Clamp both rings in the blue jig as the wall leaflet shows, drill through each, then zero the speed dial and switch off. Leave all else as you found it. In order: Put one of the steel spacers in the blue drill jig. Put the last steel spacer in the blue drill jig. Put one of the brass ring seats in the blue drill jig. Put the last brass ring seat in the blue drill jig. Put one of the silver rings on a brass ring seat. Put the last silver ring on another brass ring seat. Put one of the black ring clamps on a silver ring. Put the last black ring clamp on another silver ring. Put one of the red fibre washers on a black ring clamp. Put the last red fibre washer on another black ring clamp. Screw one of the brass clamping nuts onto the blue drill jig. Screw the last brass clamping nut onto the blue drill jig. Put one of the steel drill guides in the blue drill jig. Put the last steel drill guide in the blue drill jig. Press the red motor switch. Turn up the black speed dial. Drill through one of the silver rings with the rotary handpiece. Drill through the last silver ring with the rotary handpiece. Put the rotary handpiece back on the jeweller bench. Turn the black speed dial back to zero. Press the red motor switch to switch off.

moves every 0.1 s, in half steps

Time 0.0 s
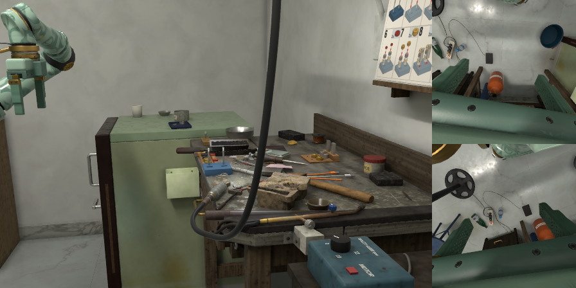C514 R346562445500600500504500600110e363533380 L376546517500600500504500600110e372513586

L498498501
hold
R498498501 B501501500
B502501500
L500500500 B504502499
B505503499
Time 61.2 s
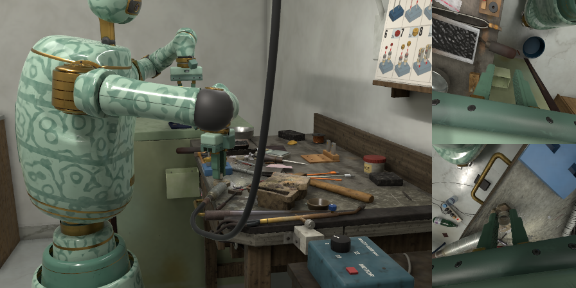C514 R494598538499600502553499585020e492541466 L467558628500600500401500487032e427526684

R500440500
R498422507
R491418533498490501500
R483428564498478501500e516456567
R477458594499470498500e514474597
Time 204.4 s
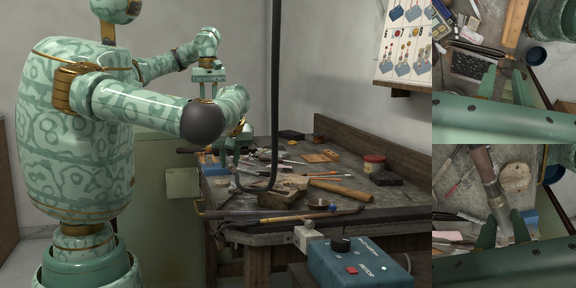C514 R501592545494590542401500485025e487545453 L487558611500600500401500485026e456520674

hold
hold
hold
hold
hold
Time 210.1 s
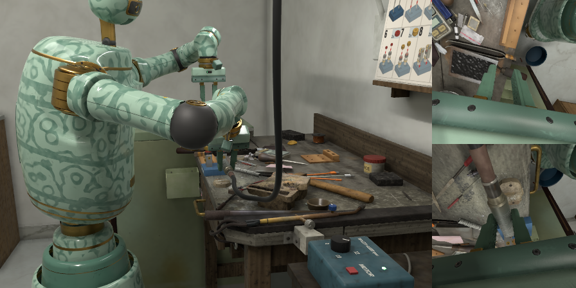C514 R498592538494590543401501485025e483545446 L487558611500600500401500485026e456520674

R450496491
R451498494
R460498495
R476498498
hold
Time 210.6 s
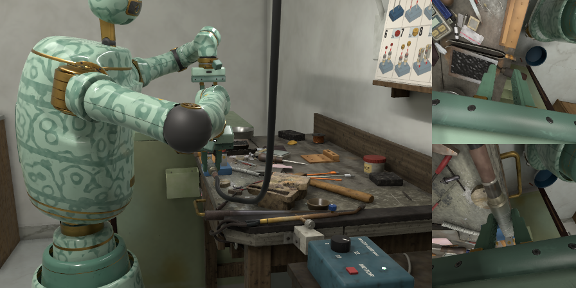C514 R488592537494590542401501485025e481546443 L487558611500600500401500485026e456520674

hold
R498498501
hold
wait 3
R506498506
R511500513
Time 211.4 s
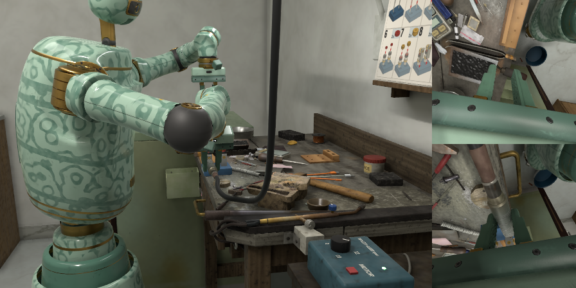C514 R489592538494590542401500484025e481546444 L487558610500600500401500485026e456520674

R509500514
R505500509
R501498504
R499498504
hold
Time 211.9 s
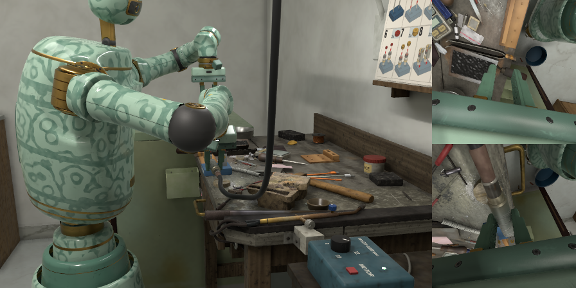C514 R490592540494590542401500484025e483547446 L487558610500600500401500485026e456520674

R499498503
R497498503
R498498505
R498498505
R498498505
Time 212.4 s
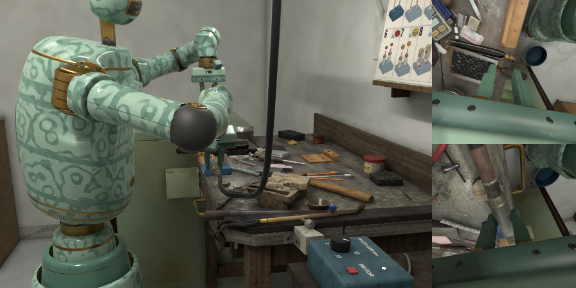C514 R490593541494590542401500485025e483547447 L487558611500600500401500485026e456520674

hold
hold
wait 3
R499498503
R498498507e504494505
R499498509e505494507
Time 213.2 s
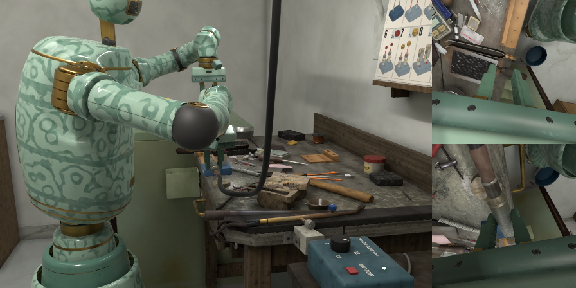C514 R490593542494590542401500485025e484546448 L487558611500600500401500485026e456520674

R499498509e505498507
R498498507
R498498505
R498496505
hold
